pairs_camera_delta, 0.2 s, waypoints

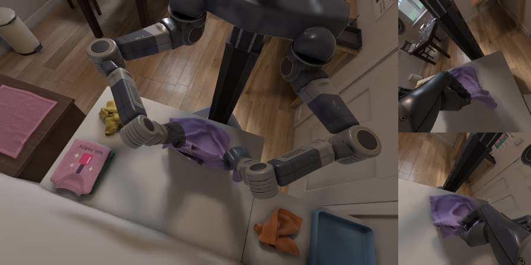R -110 30 693, -15 49 86, 74 -52 43, 1, tips 15 40 123, 21 56 125, 4 56 125, -13 52 122, -27 54 109. L 138 122 672, -8 51 86, 9 86 -51, 0, tips 14 -39 126, 21 -50 125, 4 -51 126, -13 -47 122, -28 -49 109. Base. Camera 1615, 7 -41 -91

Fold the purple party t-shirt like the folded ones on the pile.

R: position x=-13 y=+34 z=+14 rotation rx=-1.5 ry=-4.7 rz=-3.0 grip=-1 thumb thumb_x=+1 thumb_y=+8 thumb_z=-3 index index_x=+0 index_y=-5 index_z=-2 middle middle_x=+0 middle_y=-3 middle_z=-1 ring ring_x=+0 ring_y=+0 ring_z=+0 little little_x=+0 little_y=+0 little_z=+0 | L: position x=-13 y=+34 z=+14 rotation rx=-4.1 ry=+2.2 rz=+3.6 thumb thumb_x=+2 thumb_y=-17 thumb_z=-6 index index_x=-1 index_y=+8 index_z=-2 middle middle_x=+0 middle_y=+4 middle_z=-2 ring ring_x=+0 ring_y=-1 ring_z=+0 little little_x=+0 little_y=-1 little_z=+0 | base forward=+0 left=+0 turn_left=+0.0
